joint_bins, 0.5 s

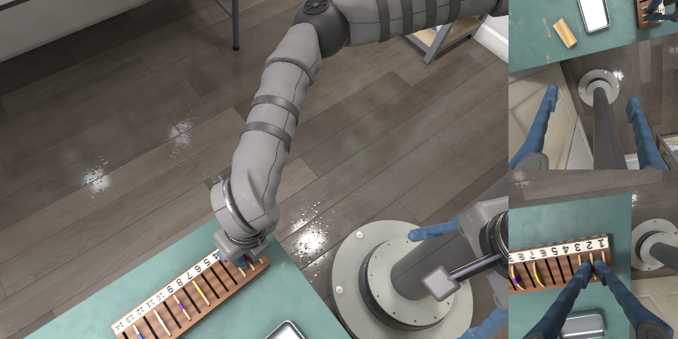R joints 70 25 -80 76 105 -105 159, 603 -139 43, -1 0 -100, -97 -24 1, 6. L joints 108 29 -95 117 -107 104 -138, 412 61 272, 0 0 -100, -20 -98 0, 124. Camera 694 58 774, -22 -44 -87, -91 41 3

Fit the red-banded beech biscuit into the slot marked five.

128 128 128 128 128 128 128 0 128 128 128 128 128 128 128 255
